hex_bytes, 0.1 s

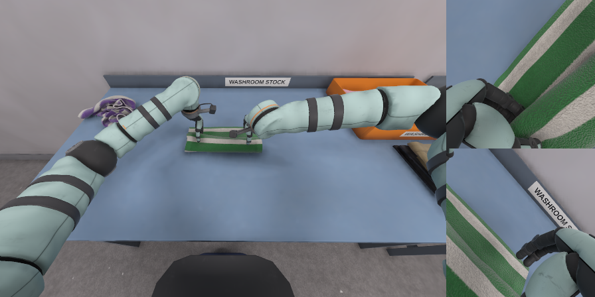R 89 405 374, 0 100 8, 0 -8 100, 60, tips 13 3 104, 18 76 105, 4 76 105. L -94 445 390, 0 87 -50, 0 -50 -87, 18, tips 12 -23 105, 18 -54 106, 3 -54 105. Base. Head 0 40. Camera 1278, 0 80 60, 100 0 0

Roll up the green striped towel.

8027AE7E07458017FC40F800800800800800800800800800800800800800800800D22800800800800800800800800800800800800800800
